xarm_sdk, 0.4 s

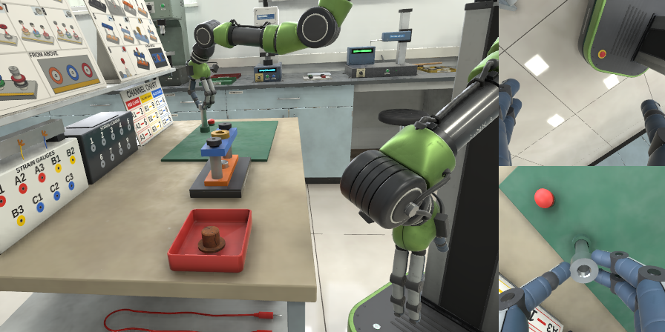R 381 -733 906, -1 2 -100, -29 96 2, 20, tips 0 -19 144, 12 19 146, -12 19 146. L 418 115 741, -30 7 -95, -94 -19 28, 126, tips 0 75 145, 12 -74 147, -12 -74 147. Base. Camera 884 341 1114, -50 -79 -36, -83 55 -5
right.set_servo_cartesian([381.3, -732.6, 906.1, 178.9, 0.0, -163.0])
right.set_gripper_position(136)
right.move_thumb(0.0, -18.7, 144.0)
right.move_index(11.5, 18.6, 145.6)
right.move_middle(-11.5, 18.5, 145.8)
left.set_servo_cartesian([418.1, 114.9, 740.6, 163.6, 7.2, -80.6])
left.set_gripper_position(850)
left.move_thumb(0.0, 75.2, 145.4)
left.move_index(11.5, -74.1, 146.5)
left.move_middle(-11.5, -74.1, 146.5)
base.move(0.0, 0.0, 0.0)

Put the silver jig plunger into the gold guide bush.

right.set_servo_cartesian([385.6, -721.3, 959.7, 178.6, 0.0, -163.1])
right.set_gripper_position(35)
right.move_thumb(0.0, -6.1, 139.2)
right.move_index(11.5, 7.5, 142.6)
right.move_middle(-11.5, 7.5, 142.8)
left.set_servo_cartesian([418.0, 115.1, 740.6, 163.6, 7.1, -80.6])
base.move(-0.1, 0.1, 0.0)
